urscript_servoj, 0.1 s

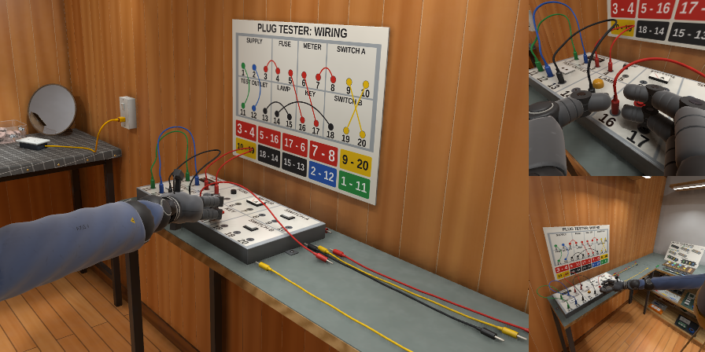R joints 12 30 -51 97 0 -6 121, 743 43 74, 69 68 -24, 70 -72 -4, 14, tips 0 -19 159, 15 17 160, -15 17 160. Torso joints 929. Base. Camera 244 -1148 546, 47 83 -30, 87 -49 1
servoj([0.2126, 0.5300, -0.8860, 1.6862, -0.0076, -0.0986, 2.1140])
rq_move(232)
set_thumb([0.000, -0.019, 0.159])
set_index([0.015, 0.017, 0.160])
set_middle([-0.015, 0.017, 0.160])
set_torso([0.929])
set_base([0.000, 0.000, 0.0000])

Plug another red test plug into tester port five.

servoj([0.1947, 0.5583, -0.8760, 1.7323, -0.0083, -0.1117, 2.1205])
set_index([0.015, 0.018, 0.160])
set_base([0.000, 0.000, 0.0003])
